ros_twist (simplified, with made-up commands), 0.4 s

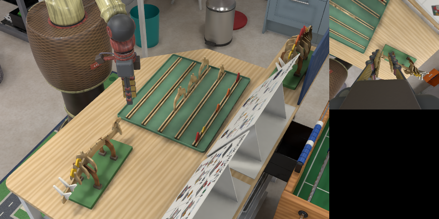R 669 -156 279, 0 -1 -100, 75 -66 0, 26. Base. Camera 1472 -710 1171, -53 47 -71, 69 72 -3

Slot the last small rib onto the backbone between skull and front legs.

twist: {linear: {x: -0.012, y: 0.234, z: -0.029}, angular: {x: 0.01, y: 0.00, z: 0.40}}
gripper: {position: 0.026}
cmd_vel: {linear: {x: 0.000, y: 0.000}, angular: {z: 0.000}}
